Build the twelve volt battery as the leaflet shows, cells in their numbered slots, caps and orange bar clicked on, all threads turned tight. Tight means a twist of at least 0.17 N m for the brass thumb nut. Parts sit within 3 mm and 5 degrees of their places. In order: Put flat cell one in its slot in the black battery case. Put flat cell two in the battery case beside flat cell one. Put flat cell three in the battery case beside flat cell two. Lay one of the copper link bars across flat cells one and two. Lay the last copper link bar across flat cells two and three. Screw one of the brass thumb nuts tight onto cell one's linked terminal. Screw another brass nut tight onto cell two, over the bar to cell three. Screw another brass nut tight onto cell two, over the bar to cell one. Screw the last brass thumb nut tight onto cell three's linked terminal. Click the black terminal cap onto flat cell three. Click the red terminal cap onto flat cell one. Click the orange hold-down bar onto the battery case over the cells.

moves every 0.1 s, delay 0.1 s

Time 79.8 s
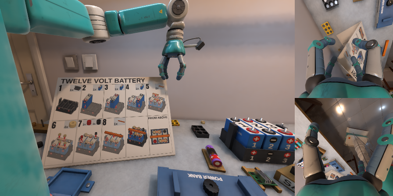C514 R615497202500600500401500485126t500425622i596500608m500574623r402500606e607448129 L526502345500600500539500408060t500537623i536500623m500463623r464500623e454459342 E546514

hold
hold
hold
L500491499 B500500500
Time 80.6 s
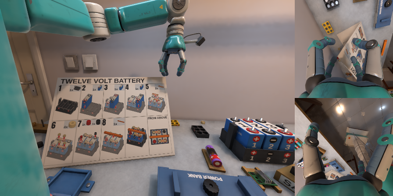C514 R615498202500600500401500485126t500425622i596500608m500574623r402500606e607448130 L525497345499600500542500409061t500537623i536500623m500463623r464500623e454457341 E546514

L472497509500472500500
L473502509500472500500
L478505507500478500500
L487511504500488500500
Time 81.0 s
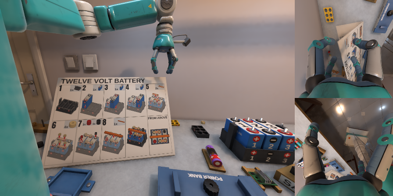C514 R615497202500600500401500485126t500425622i596500608m500574623r402500606e608448130 L515496349500600500571500430061t500537623i536500623m500463623r464500623e444456342 E546514

L494516501
L498517500500499500500
L499513500
L499507499
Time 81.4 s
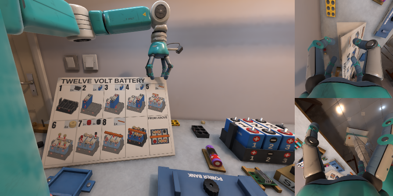C514 R615497202500600500401500485126t500425622i596500608m500574623r402500606e608448130 L512503350500600500579500438061t500537623i536500623m500463623r464500623e440459342 E546514

hold
hold
hold
Lt500491500i492500500m500508500r508500500
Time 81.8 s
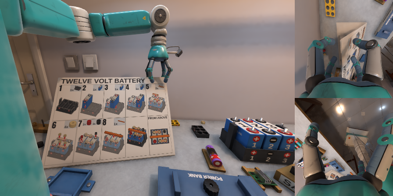C514 R615497202500600500401500485126t500425622i596500608m500574623r402500606e608448130 L512505350500600500579500438061t500537623i536500623m500463623r464500623e440459342 E546514

Lt500488500i488500500m500512500r512500500
Lt500488500i488500500m500512500r512500500
Lt500487500i488500500m500512500r512500500
Lt500488500i488500500m500512500r512500500
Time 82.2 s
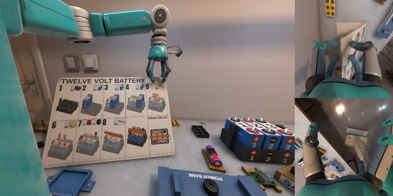C514 R615497202500600500401500485126t500425622i596500608m500574623r402500606e608448130 L512505350500600500579500438040t500526623i527500623m500472623r473500623e440459342 E546514

Lt500488500i488500500m500512500r512500500
Lt500494500i494500500r506500500
Lt500500499i494500499m500506499r506500499
Lt500497498i496500498m500503498r504500498
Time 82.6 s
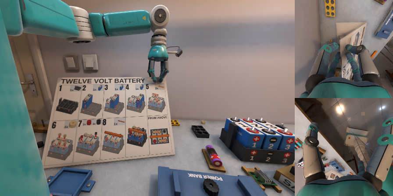C514 R615497202500600500401500485126t500425622i596500608m500574623r402500606e608448130 L512505350500600500579500438015t500513624i515500624m500485624r485500624e440459342 E546514

Lt500493497i492500496m500507496r509500496
Lt500492497i491500495m500508496r510500495
L500499500t500493497i490500495m500509495r511500494
Lr510500495
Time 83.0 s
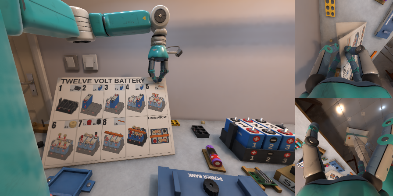C514 R615497202500600500401500485126t500425622i596500608m500574623r402500606e608448130 L512505350500600500579500438009t500510622i512500622m500488622r487500623e440459342 E546514

Li490500495m500510495
hold
Li489500494
Lm500511494
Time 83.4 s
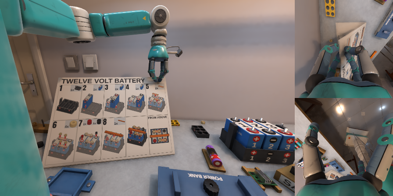C514 R615497202500600500401500485126t500425622i596500608m500574623r402500606e608448130 L512505350500600499579500438008t500509622i512500622m500488622r489500622e440459342 E546514

L502499498501501500500r510500495
L506499497501502500500t500494497i488499494
L511499496501502500500r510499495
L515499496500502500500i487499493m501512493r510499495
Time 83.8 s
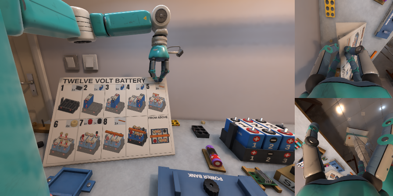C514 R615497202500600500401500485126t500425622i596500608m500574623r402500606e608448130 L513505350500600500578500438008t500509622i512500622m500488622r489500622e441460342 E546514

L516499496500503500500i488499493m501512494r510499495
L515499496501503500500i488499493r509499495
L515499495501502500500
L515499495501502500500
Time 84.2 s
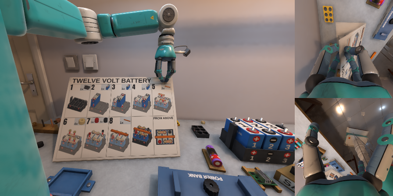C514 R615497202500600500401500485126t500425622i596500608m500574623r402500606e608448130 L519505348499600499575500434008t500509622i511500622m500488622r489500622e448460342 E546514

L516499495501503500500i487499493m501512493r508499496
L515499496501503500500i487499493m501512493r508499496
L515499496500502500500i488499493m501512493r507499497
L515499496500502499500i488498493m501512493r507498497
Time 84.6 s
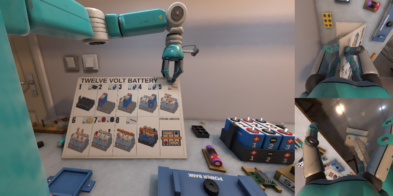C514 R615497202500600500401500485126t500425622i596500608m500574623r402500606e608448130 L526505346499600500572500431008t500509622i511500622m500488622r490500621e454461342 E546514

L515499495501502499500i487498493m502512493r507498497
L513499496501502500500i487498493m502512493r507498497
L509499497i487498493m502512493r507498497
Li487498493m502513493r507498497
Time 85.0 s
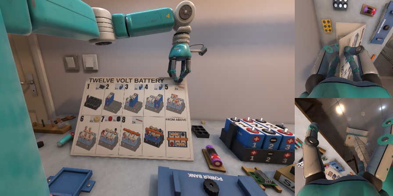C514 R615497202500600500401500485126t500425622i596500608m500574623r402500606e608448130 L532505345500600499570500428008t500509622i511500622m500488622r490500622e460461341 E546514

L501499499501500500500i487498493m502513493r506498497
Li487498493m502513493r506498497
Li487498493m502513493r506498497
Lt500497499i493499497m501507497r503499499
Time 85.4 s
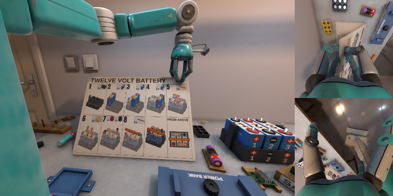C514 R615497202500600500401500485126t500425622i596500608m500574623r402500606e608448130 L533505345499600499569500428008t500509622i511500623m500488622r490500622e462461341 E546514

Lt500501500i499500500m500501500r501500500
Lt500502500i501500500m500499500r498500500
Lt500503500i503500500m500497500r497500500
Lt500504500i504500499m500496499r496500500
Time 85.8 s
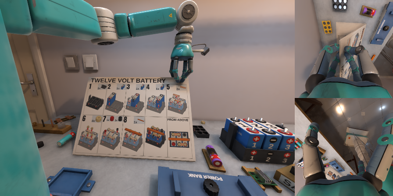C514 R615497202500600500401500485126t500425622i596500608m500574623r402500606e608448130 L534505345499600500569500428010t500510622i512500623m500487623r489500622e462461341 E546514

L499499499t500510501i508500500m500492500r491500501
Lt500518501i516500500m500484500r483500501
Lt500522501i520500501m500480501r478500501
Li516500500m500485500
